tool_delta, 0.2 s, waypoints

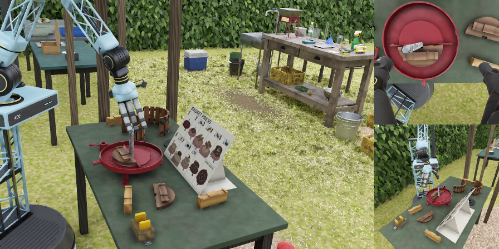R -211 613 1508, 19 97 13, 36 5 -93, 149, tips 0 -87 176, 30 124 157, 0 85 178, -30 123 159. Base. Camera 909, 2 38 92, 100 -6 0

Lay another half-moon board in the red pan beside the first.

R539628569499477509501t500500500i500499501m500501500r500502498 B499500500
